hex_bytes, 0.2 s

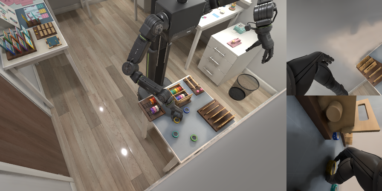R 240 973 427, 1 74 -67, 100 0 1, 25, tips 12 14 105, 12 65 106, 5 37 62, -8 34 56, -18 33 50. L 585 549 599, 0 100 0, -53 0 85, 81, tips 13 10 103, 18 -89 104, 3 -90 105, -11 -90 102, -24 -88 86. Base. Camera 986, 1 84 54, 100 -1 0

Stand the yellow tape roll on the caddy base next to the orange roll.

800800800800800800DCF80C8287F58117917EE8008077E88007FF7EC800800800800800800800800800000800800800800800800800800800800800800800800800800800800
